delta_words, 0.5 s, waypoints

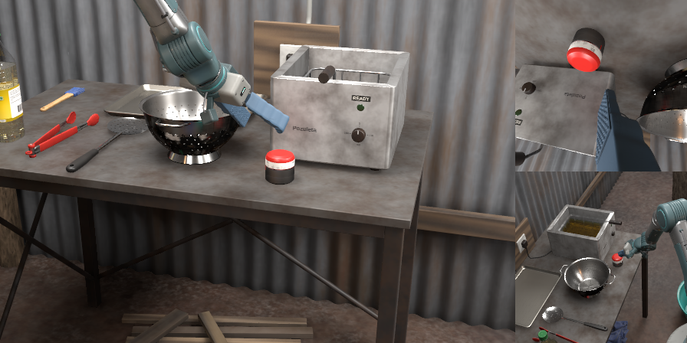R -22 473 1394, 41 71 57, -81 0 59, 90. Camera 1422, 0 39 92, 100 0 0

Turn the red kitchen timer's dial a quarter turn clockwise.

R up 1 near 1 tipaway 0 open 1
